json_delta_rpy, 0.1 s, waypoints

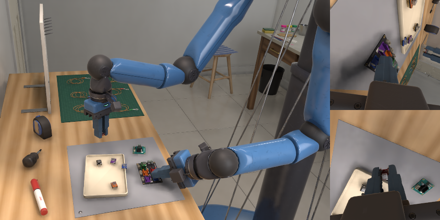R 596 -84 869, 0 0 -100, -83 -55 0, 14. L 460 108 828, 58 -62 -53, 36 -40 85, 0. Camera 728 867 1461, -30 -83 -46, -95 30 8

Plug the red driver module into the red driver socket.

{"right": {"position": {"x": 0.9, "y": 0.1, "z": -1.1}, "rotation": {"roll": -0.1, "pitch": 0.2, "yaw": -0.3}, "grip": 0.00}, "left": {"position": {"x": -0.5, "y": 0.1, "z": -6.8}, "rotation": {"roll": 0.6, "pitch": 1.1, "yaw": -0.4}}}
